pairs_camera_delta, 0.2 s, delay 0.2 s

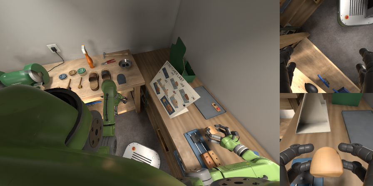R 478 241 630, -26 -34 90, 95 -27 17, 42, tips 18 -29 131, 18 29 131, -18 34 131, -18 -34 131. L -159 101 745, 7 54 84, -45 77 -46, 126, tips 18 74 147, 18 -74 147, -18 -74 147, -18 74 147. Base. Camera 1592, 0 -56 -83

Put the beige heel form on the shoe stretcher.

R: position x=-61 y=+40 z=+1 rotation rx=-0.2 ry=-0.5 rz=-0.5 grip=-1 thumb thumb_x=+0 thumb_y=+0 thumb_z=-1 index index_x=+0 index_y=+0 index_z=+0 middle middle_x=+0 middle_y=-32 middle_z=-15 ring ring_x=+0 ring_y=+32 ring_z=-15 | L: position x=-2 y=+0 z=+0 | base forward=+0 left=+0 turn_left=+0.0
